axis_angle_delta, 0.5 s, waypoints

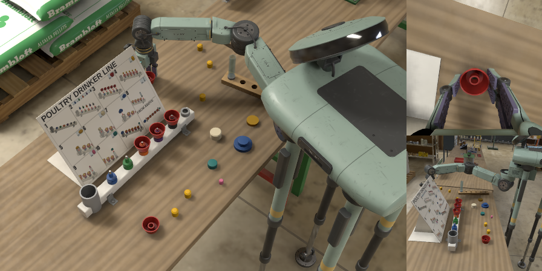R 819 200 32, 0 0 -100, 51 -86 0, 52. Base. Camera -473 857 1528, 50 -35 -79, -58 -81 0

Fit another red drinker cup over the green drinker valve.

position: -1.4 -0.6 13.1; rotation: 0.02 -0.04 1.00 4.6; gripper: 4.3
